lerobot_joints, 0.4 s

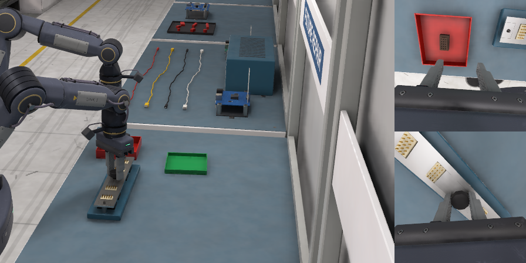R joints -17 40 16 83 -29 72 4, 484 -28 64, 0 0 -100, -63 78 0, 30. L joints -13 21 -7 85 -18 77 -2, 478 229 127, 0 0 -100, -21 -98 0, 60. Torso joints 416. Camera 470 -1727 886, 13 92 -38, 99 -13 3
{"right_j1.pos": -17.1, "right_j2.pos": 39.6, "right_j3.pos": 16.5, "right_j4.pos": 82.9, "right_j5.pos": -29.2, "right_j6.pos": 72.2, "right_j7.pos": 4.4, "right_grip.pos": 27, "left_j1.pos": -12.9, "left_j2.pos": 21.0, "left_j3.pos": -7.4, "left_j4.pos": 85.2, "left_j5.pos": -17.7, "left_j6.pos": 76.8, "left_j7.pos": -1.8, "left_grip.pos": 54, "t1.pos": 416.0}

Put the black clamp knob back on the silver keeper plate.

{"right_j1.pos": -23.1, "right_j2.pos": 38.9, "right_j3.pos": 7.1, "right_j4.pos": 83.2, "right_j5.pos": -23.8, "right_j6.pos": 69.7, "right_j7.pos": 50.2, "right_grip.pos": 0, "left_j1.pos": -12.9, "left_j2.pos": 21.1, "left_j3.pos": -7.4, "left_j4.pos": 85.3, "left_j5.pos": -17.7, "left_j6.pos": 76.7, "left_j7.pos": -1.8, "left_grip.pos": 54, "t1.pos": 416.7}
